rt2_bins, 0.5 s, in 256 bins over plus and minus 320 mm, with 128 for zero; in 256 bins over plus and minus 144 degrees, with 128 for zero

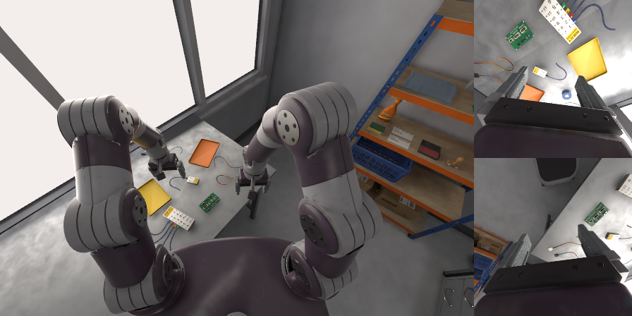R 341 -81 1071, 0 0 -100, 0 100 0, 94. L 440 247 1050, 0 0 -100, 0 100 0, 94. Base. Camera 17 -3 1713, 60 -4 -80, -7 -100 0

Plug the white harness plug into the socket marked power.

0 128 128 128 128 128 128 0 128 128 128 128 128 128 0 128 136 126
